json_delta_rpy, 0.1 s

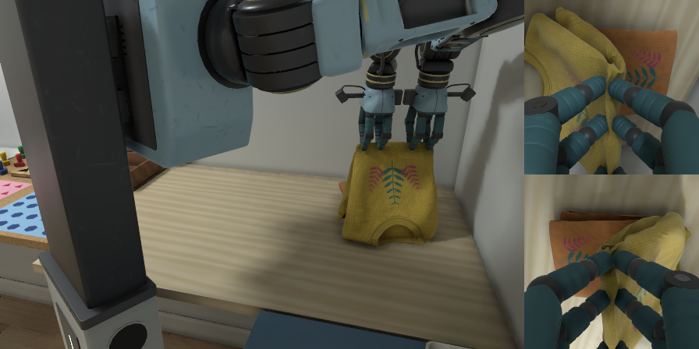R 581 -171 199, 10 11 -99, -69 -71 -15, 0, tips 18 -6 131, 19 9 132, -19 8 133, -19 -8 131. L 504 -95 199, 11 11 -99, 69 71 15, 0, tips 18 4 130, 19 -10 132, -19 -9 132, -19 7 131. Base. Camera -238 -551 465, 61 69 -38, 74 -67 -2

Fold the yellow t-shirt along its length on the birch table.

{"right": {"position": {"x": 0.5, "y": 0.3, "z": 0.2}}, "left": {"position": {"x": 0.2, "y": 0.4, "z": -0.1}}}
